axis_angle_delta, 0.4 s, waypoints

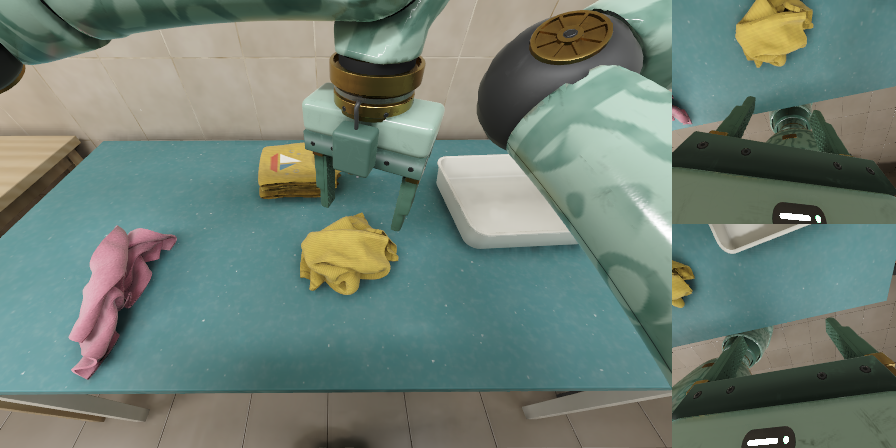R 383 -422 318, 0 0 -100, 0 -100 0, 110. L 404 -31 275, 0 0 -100, -43 -90 0, 77. Base. Head 0 49. Camera 187 0 491, 66 0 -75, 0 -100 0

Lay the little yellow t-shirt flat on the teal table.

right position: 0.0 0.0 0.0
left position: 4.8 -0.4 -5.5; rotation: 0.00 -0.01 -1.00 21.1; gripper: 6.2
base: 0.0 0.0 0.0
head: -0.1 0.0
